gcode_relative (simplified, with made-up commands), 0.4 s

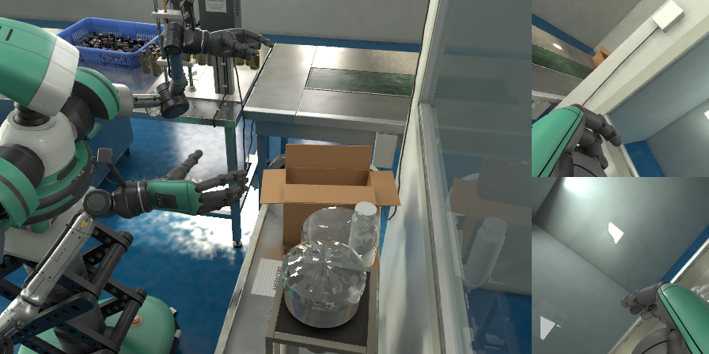R 535 -121 1204, 49 87 5, 87 -50 2, 96, tips 15 -12 123, 21 106 124, 4 106 125, -13 107 122, -28 104 102. L 524 320 1256, 92 -37 -12, -36 -93 9, 43, tips 15 -7 125, 15 -85 126, 6 -44 73, -10 -40 65, -21 -39 59. Camera 774 -823 1736, -16 78 -61, 98 20 -1

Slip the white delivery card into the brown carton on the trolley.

T2 G91 G1 X39.0 Y-79.1 Z-41.7 A9.2 B6.7 C-11.4 S47.0
